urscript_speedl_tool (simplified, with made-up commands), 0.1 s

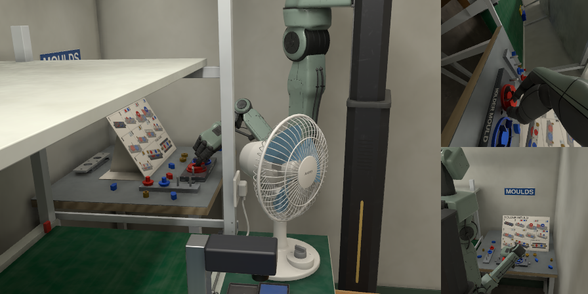R -92 523 1638, -55 81 21, -49 -10 -87, 4, tips 20 39 148, 21 70 150, 8 54 76, -13 52 68. Base. Camera 1371, -1 27 96, 100 3 0

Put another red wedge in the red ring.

speedl(in_tool([0.003, -0.001, 0.005, 0.00, 0.00, 0.00]), a=5)
rq_move(255)
set_thumb([0.000, 0.000, 0.000])
set_index([0.000, 0.000, 0.000])
set_middle([0.000, 0.000, 0.000])
set_ring([0.000, 0.000, 0.000])
set_base([0.000, 0.000, 0.00])
